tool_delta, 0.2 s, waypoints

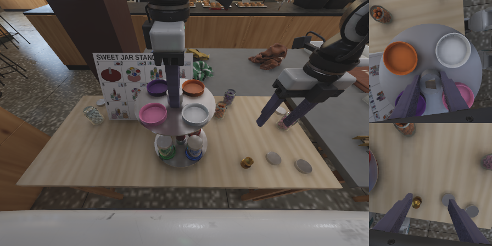R 285 309 240, 0 100 0, 100 0 0, 76. L -25 220 257, -1 100 0, 0 0 -100, 41. Base. Head 0 53. Camera 497, 0 80 60, 100 0 0

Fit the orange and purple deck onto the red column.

R500500500 L509499519500501503490 B500500500
